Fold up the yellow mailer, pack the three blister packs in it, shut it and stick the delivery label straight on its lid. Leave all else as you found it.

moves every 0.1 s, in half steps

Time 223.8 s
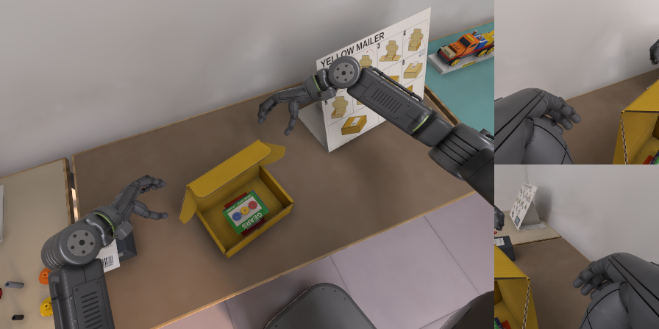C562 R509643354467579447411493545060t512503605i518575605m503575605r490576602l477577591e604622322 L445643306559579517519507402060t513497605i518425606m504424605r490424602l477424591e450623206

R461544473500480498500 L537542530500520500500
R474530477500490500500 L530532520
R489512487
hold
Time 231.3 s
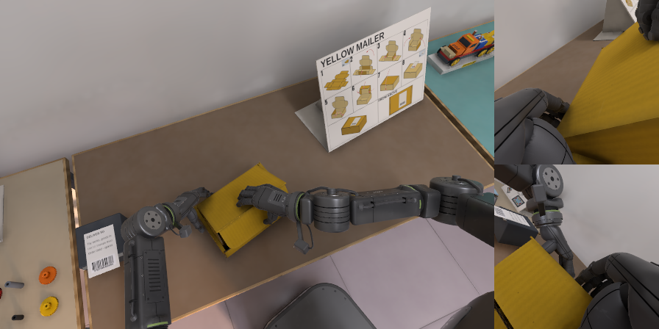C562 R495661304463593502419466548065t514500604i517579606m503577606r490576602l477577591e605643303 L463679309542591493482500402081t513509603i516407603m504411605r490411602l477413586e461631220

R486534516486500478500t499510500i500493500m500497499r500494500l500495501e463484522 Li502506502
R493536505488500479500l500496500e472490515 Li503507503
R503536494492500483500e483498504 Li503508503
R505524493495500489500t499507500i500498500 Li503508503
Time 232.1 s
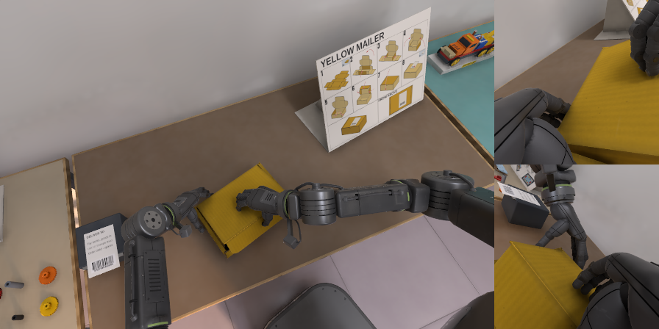C562 R495667304475597495416480550061t515501605i517574605m504575605r490571602l478570593e600641306 L463679310541591493482500402081t513509603i517410604m504411605r490411602l477413586e461631220

Rt498507500i500498500 Li503510503
Rm500499500 Li503511503
R502498498t498506500i500499500
R502486498500500500500t498504500m499500500l499502499
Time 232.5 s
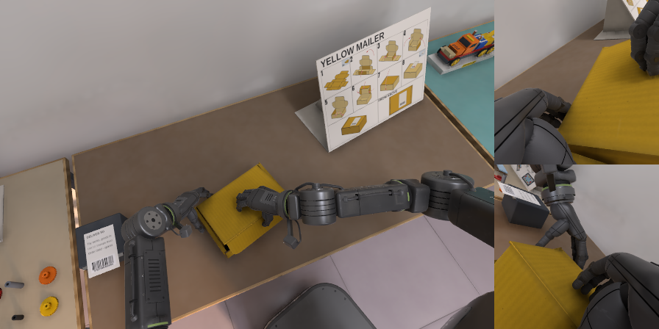C562 R495667304475597495416481550061t515501604i517573605m504575605r490571602l478570593e600641306 L463679310541591493482500402081t513509603i518411604m504411605r490411602l477413586e461631220

R500472500500500502500t498503500i500501500l499502499 Li503510503
R496464504498500498500l499502499
R493466507497500494500t498503500i500502500r500505500l500506499
R488470513493500487500i500502500l499508498
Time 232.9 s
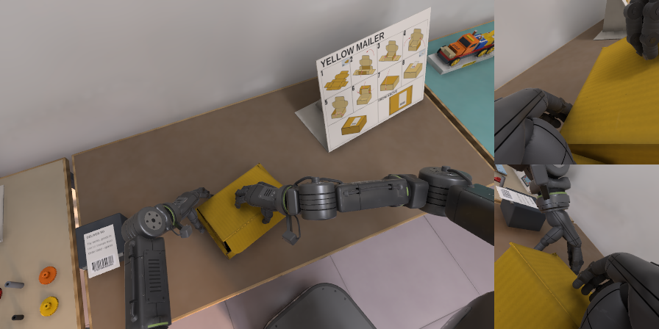C562 R494662305477597493415484550063t514500604i517574605m503575605r490573602l478572593e598640308 L463679309541591493482500402081t513509603i519413605m504411605r490411602l477413586e461631220

R486476515492500485500t498505500 Li501508502
R484484518490500483500l499504499
R484492520490500483500t497506500 Li501507502
R486496515493500487500t497507501
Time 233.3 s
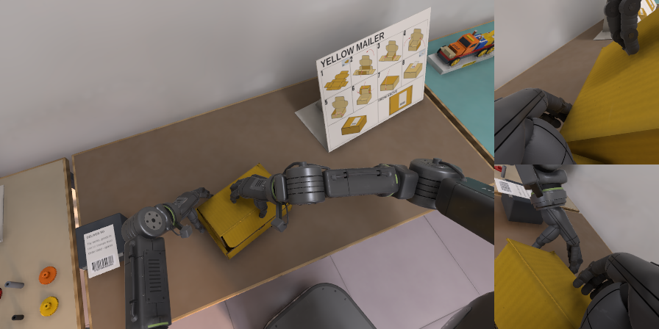C562 R492660308488598487414496551063t514499604i517575605m503575605r490576602l477577591e591636311 L463679309541591493482500402081t513509603i518413605m504411605r490411602l477413586e461631220

R493498509497500494500t497508501
Li501507502
Rt496511500
Rt496512500
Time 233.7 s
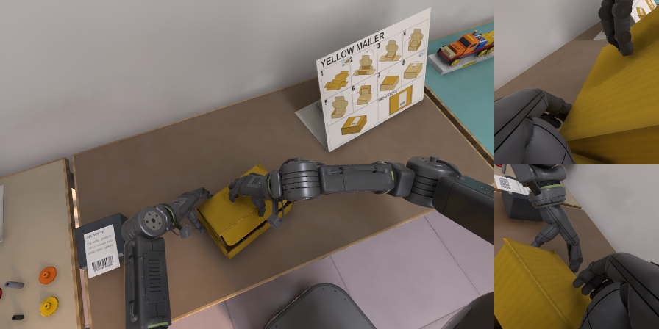C562 R491660308490599486414499551064t514499604i517575605m503575605r490576602l477577591e589635311 L463679309541591493482500402081t513509603i518412605m504411605r490411602l477413586e461631220

R500498500502500504500t496513500 Li501507502
R504498498505498511500
R506496497510498517500t496512500 Li501506501
R511496493514496522500t497512500
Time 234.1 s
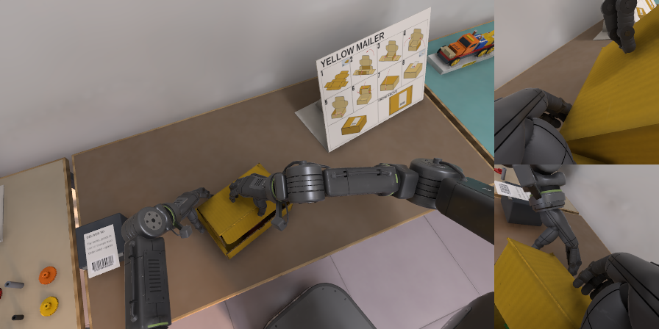C562 R492659308484598489414492550061t513502604i517575605m503575605r490576602l477577591e591636311 L463679309541591493482500402081t513509603i518413605m504411605r490411602l477413586e461631220

R511500493515498524500
R509518493514498522500t497511500
R507534495510498517500 Li500508502
R507538495503500506500t497509501 Li500509503
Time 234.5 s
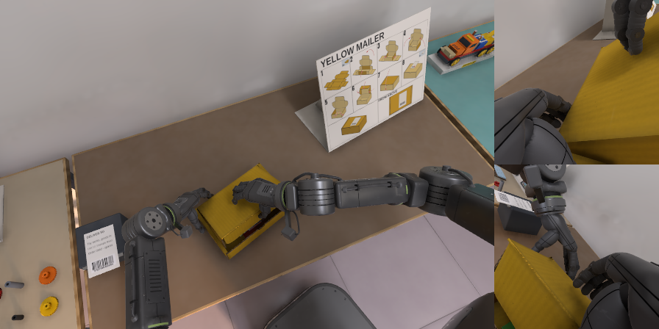C562 R493663307473596495415479548058t513505604i517575605m503575605r490576602l477577591e598639308 L463679309541591492482500402081t513509603i517412604m504411605r490411602l477413586e461631220

R507534493498500498500t496508501 Li500511503
R507526491
R510520487t497505500 Li501511502
R507514489m501499501
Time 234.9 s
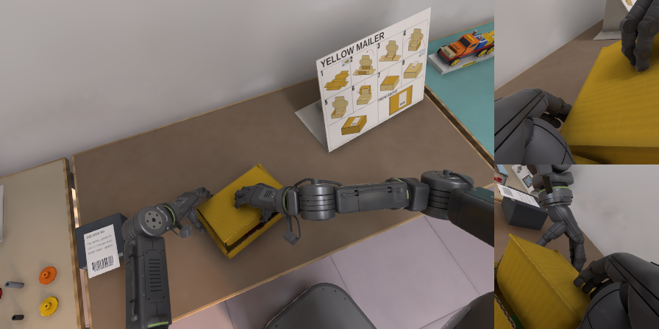C562 R494667305474597495415480549059t512506605i517577605m503578604r490576602l477577591e599641306 L463679310541591492482500402081t513509603i517415605m504411605r490411602l477413586e461631220

R505510493t498504499 Li501510502
Rm501496501 Li501510502
Ri500497500m501495501 Li501511502
Rt498504500m501494501
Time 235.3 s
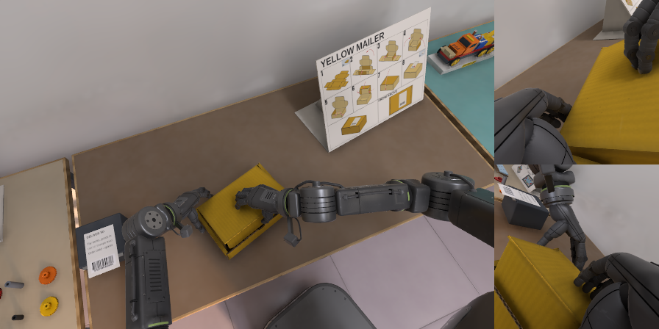C562 R495667305474596495415480549061t512504604i517577605m503579605r490576602l477577591e600641306 L463679310541591492482500402081t513509603i517415605m504411605r490411602l477413586e461631220

Li502511502
Ri500497501m501493501
Ri500497501
Rm501493501
Rt499506500m501493501
Ri500497500m501492501
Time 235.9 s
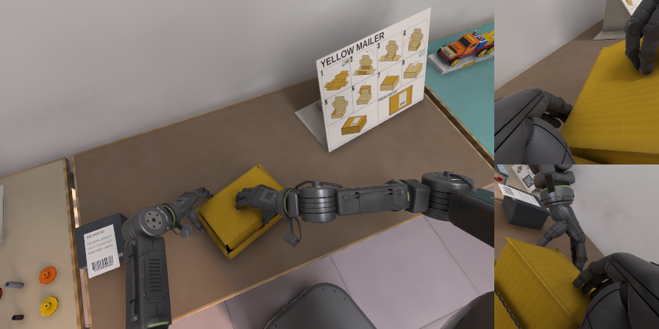C562 R494667305474596495415480549061t512503605i518576606m503578605r490576602l477577591e600641305 L463679310541591492482500402081t513509603i518416605m504411605r490411602l477413586e461631220

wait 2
Rm501492500
Li501510502
Rt499507500i500499500
Rm501492499
Rt499508500m501491499
Ri501500500 Li501509502
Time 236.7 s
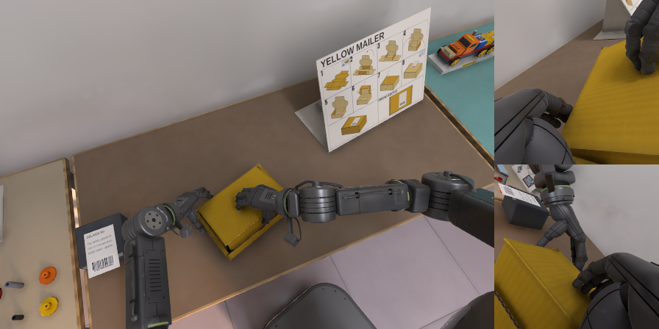C562 R494667305474597495415480549061t513502604i518575605m504577605r490576602l477577591e600641306 L463679309541591492482500402081t513509603i518417606m504411605r490411602l477413586e461631220

hold
Rt499509500
hold
Ri499500500
Rt498509500m500490499
Ri499501500 Li501508501
Rt498510500
hold
Li500508502
Rm500489499 Li500509502
Rt499510500
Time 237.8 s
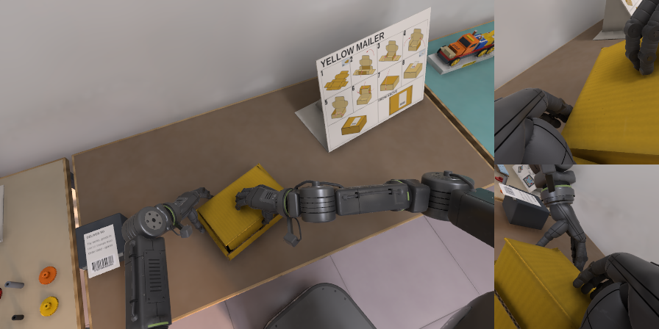C562 R494667305474597495415480549061t512502604i517576605m503577605r490576602l477577591e600641306 L463679309541591492482500402081t513509603i517417606m504411605r490411602l477413586e461631220

Li501508501
hold
R502502496498500496500t499508501i500502500m500492500r500503500l500502499
R507504495497498490500
R511508491496498485500t498506501i500503500m501495501r500504500l500503499e490488513 Li501508502
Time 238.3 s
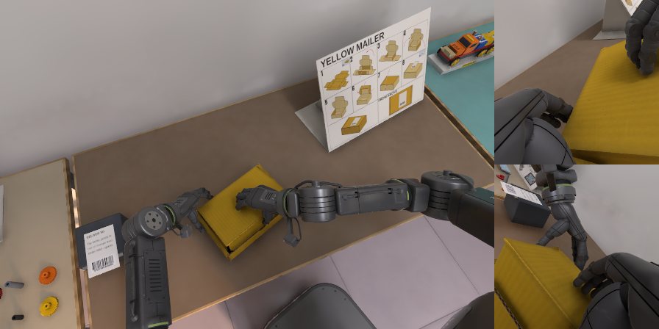C562 R495667304477597494414483548062t513503605i517577605m503577605r490578602l477577591e600641306 L463679309541591492482500402081t513509603i518418606m504411605r490411602l477413586e461631220

R513512489t498504501i500503500m501495501l500504498 Li501509502
R514512487497500492500t498502501i500503500m501496501r500503500l500505498 Li500508502
R516514484t498499501i500503500m500497501r500503500l500504498 Li500506501
R518516482496500496500t499497500i500504500m500499501r500504500l499504498
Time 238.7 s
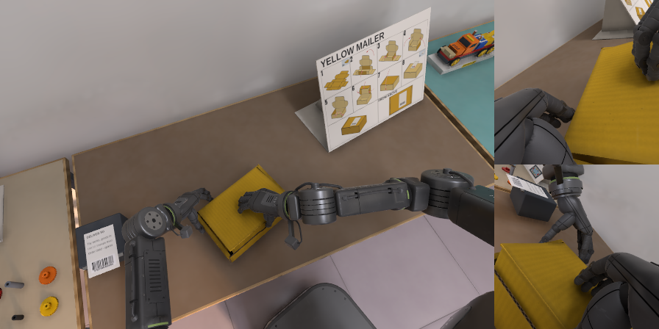C562 R497669302481598493414487549065t511503606i518581605m504580606r490582602l477581589e600640307 L464679309541591492481500402080t513509603i518423607m504411605r490411602l477413586e461631220

R518520482t500493499i500504500m499500500r500504500l499504498 Li500501500
R518520482498498496500t501491498i500504499m499502500r500505500l499505498 Li500499499
R516522484498498496500t502491498m499501500 Li500497499
R514520487497500494500i500502500m500500501
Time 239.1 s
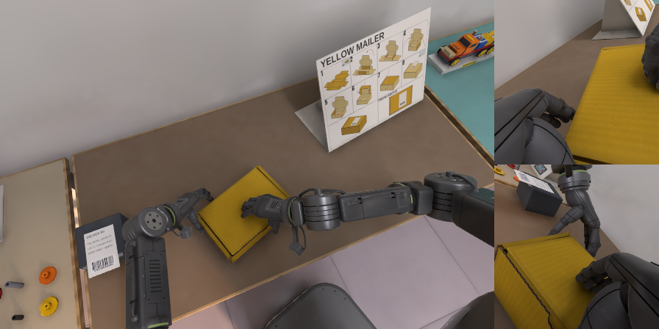C562 R500673300483598492413489548080t512494604i518585605m503587605r490587602l476585587e602642305 L464679309541591492481500402080t513509603i518422606m504411605r490411602l477413586e461631220

R509516491m500498500 Li500493499
Rt500499500 Li500492499
Li500492498
hold
Rm500494501
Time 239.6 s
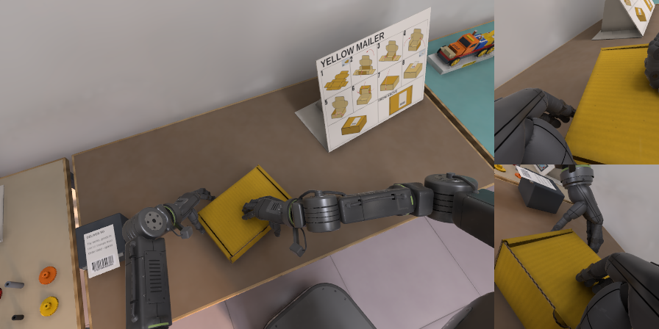C562 R500674299484598491413490549081t512492604i518587605m503589604r490587602l476586587e602642305 L464679309541591492481500402081t513509603i518415606m504411605r490411602l477413586e461631220

hold
Rm500493502
R504494498498498498500 L498486498
R507462507500492498500m500492502 L486450496
R510436517500484498500t500506500i500497500m500493500r500496500l500498501 L471418491502498502500t500492501i500501500m500504500r500503500l500503502
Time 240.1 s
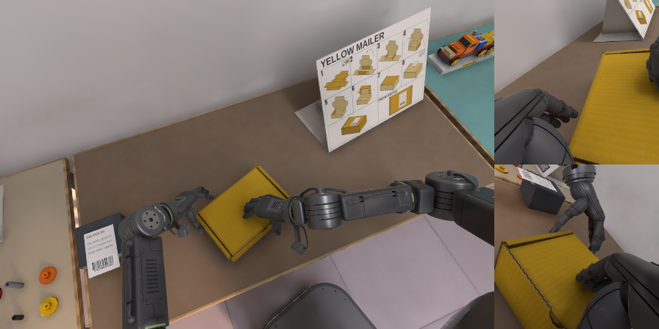C562 R501671300485598491412491546080t512492604i518586605m503583606r490587602l476586587e602641306 L462675309541591492481500402081t513509603i518415606m504411605r490411602l477413586e460630219

R513430528502472496500t500511500i500492500m500493499r500490500l500494503 L459410473507490509500t500486501i500507500m500509500r500509500l500507504
R514444534505462495500t500513500i500489500m500490499r500488500l500492504 L453424454514480516500t500485501i500509500m500512500r500511500l500509504
R513458540507456495500t500511500i500489500m500490500r500488500l500492503 L445450439518474522500t500487500i500506499m500512500r500511500l500509504
R511466544506454497500t500506500i500496500m500495500r500495500l501493502 L435470434519472524500t500488500i500507499m500512500r500511500l500508502e472488394
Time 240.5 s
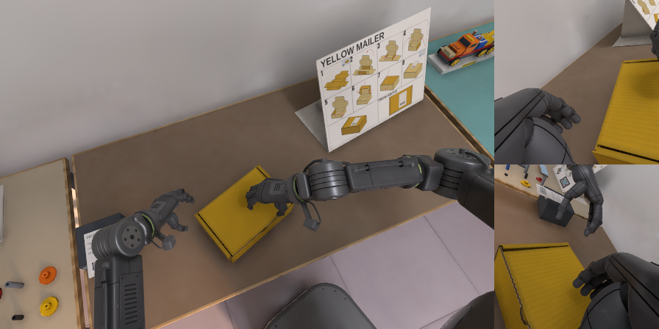C562 R503661307490599491403493525055t512506604i518574605m503572605r490574602l477577591e604632315 L453663302532595504493507400056t513493605i517425606m504425605r490423602l477423591e453627207

R512474550506454497500i500495500m500497500r500496500 L429486431519472524500t500488500i500509499m500512500r500511500l500511501
R512478552505454495500t500505500i500499500m500499500l500497501 L427494433521472525500t500493500i500510500m500512500r500511500l500513500
R514480552505456495500t500501500i500501500r500499500 L427498431521472525500t500495500i500511500m500505500r500510500l500505500
R512480552507456495500i500499500r500499500l500499500 L427498433521472527500i500505500m500505500r500505500l500505500
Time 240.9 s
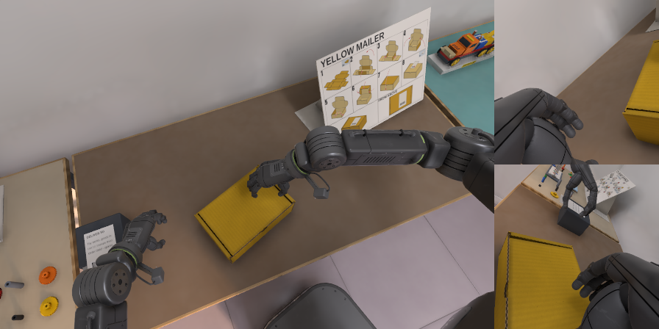C562 R505657316496600492400495497050t513510604i518573606m503571605r490572602l477573592e605623321 L439661290515597521508520402035t513484605i517437606m504436605r490436602l477434592e451625188

R514480552506454497500 L427498433519472526500t500501500m500501500r500504500
R514480552506454497500t500499500 L429500433519472526500t500496499i500502499m500503499
R514480552506454497500 L429500433519472524500t500501500i500501500m500501500
R513482546507460495500 L429500433519472524500t500496500i500503500m500501500
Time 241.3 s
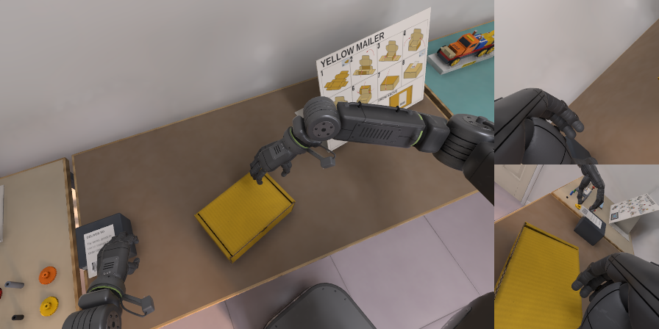C562 R508654325500600496405498469050t513509604i517571605m503571605r490571602l477573592e603618325 L425661279495594533521534408031t513482604i517439605m504438605r490439602l477437592e452621173

R509488529504474496500 L429498435521472527500t500501500i500499500
L429500435521472527500i501500500
R502498502500496500500 L431500436521472527500t500501500m500501500
L438502442517474524500i500501500
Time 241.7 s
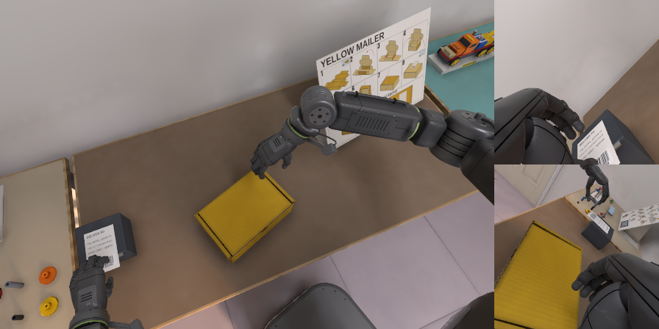C562 R508653328501600497408500461050t513509604i517571605m503571605r490571602l477573592e601616326 L411661268474587543529549418031t513482604i518439605m504439605r490439602l477437592e457622163

L458502461510482515500
R502500498
hold
hold
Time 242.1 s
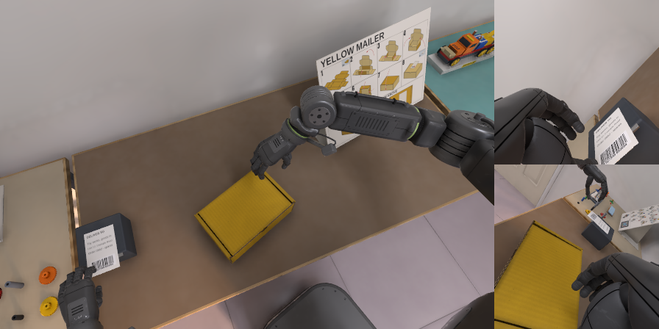C562 R508653328501600497408500461050t513509604i517571605m503571605r490571602l477573592e600616326 L407661265468584544531553421030t513482604i518440605m504439605r490439602l477437592e461626161

hold
hold
hold
hold
L504498500
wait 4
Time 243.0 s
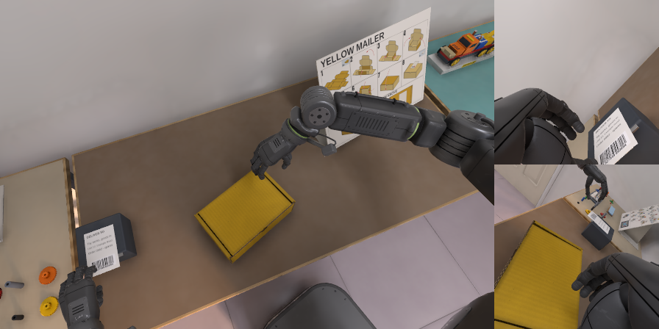C562 R508653328501600497408500461050t513509604i517571605m503571605r490571602l477573592e600616326 L407661265468584544531553421030t513482604i518440605m504439605r490439602l477437592e461626161

Le521530510
Le538554519
Le555574531
Le563580544
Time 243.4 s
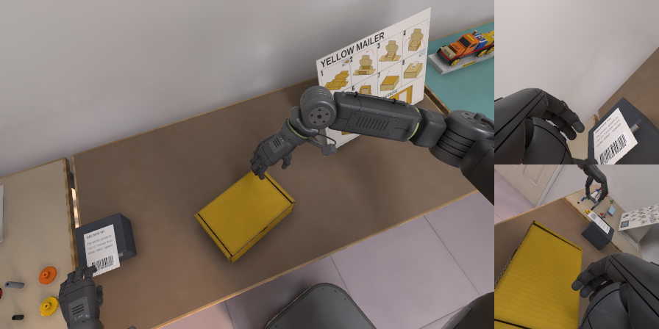C562 R508653328501600497408500461050t513509604i517571605m503571605r490571602l477573592e600616326 L407661265468584543532553421030t513482604i518440605m504439605r490439602l477437592e466634163

Le571584561
Le578584577
Le582578594
Le580566610
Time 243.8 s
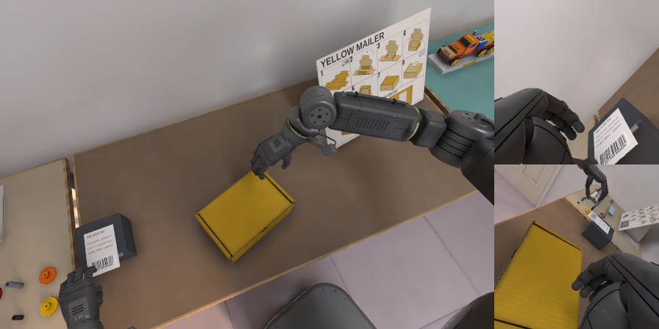C562 R508653328501600497408500461050t513509604i517571605m503571605r490571602l477573592e600616326 L407661265468584544531553421030t513482604i518440605m504439605r490439602l477437592e479648175

L502498498500498502500e576552624
Le569536631
L502500500e547520602
Le524508557
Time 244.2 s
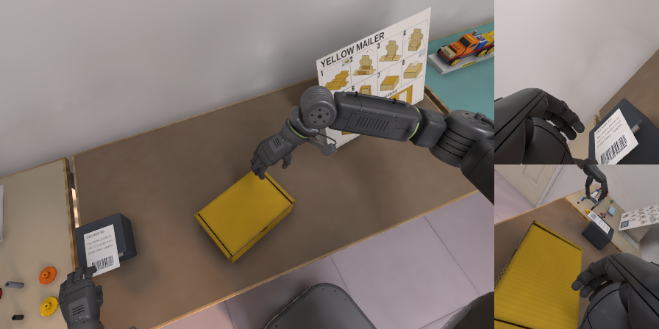C562 R508653328501600497408500461050t513509604i517571605m503571605r490571602l477573592e600616326 L408661265467584544531554422030t513482604i518440605m504439605r490439602l477437592e492656196

hold
hold
L500498496500500500500
hold
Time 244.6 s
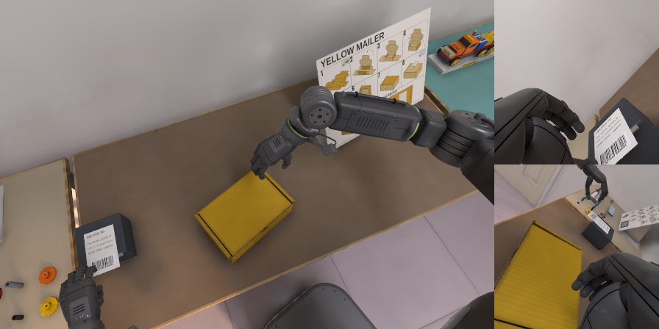C562 R508653328501600497408500461050t513509604i517571605m503571605r490571602l477573592e601616326 L407661265467584544532553421030t513482604i518440605m504439605r490439602l477437592e493656198

L502506500506500503500
L503524506519502508500e505502472
L503542512533502514500e505502454
L498552514541502515500e499500454
